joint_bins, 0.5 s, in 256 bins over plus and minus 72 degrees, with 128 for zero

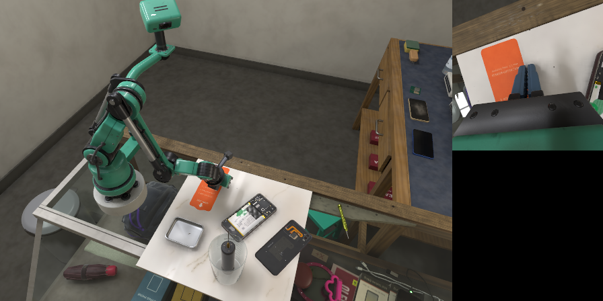R joints -10 34 164 30 81 -75, 273 140 24, 7 51 -86, 99 -13 0, 2. Camera 462 -348 728, -24 64 -74, 94 35 0

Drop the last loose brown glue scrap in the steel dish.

149 98 111 118 128 136 18
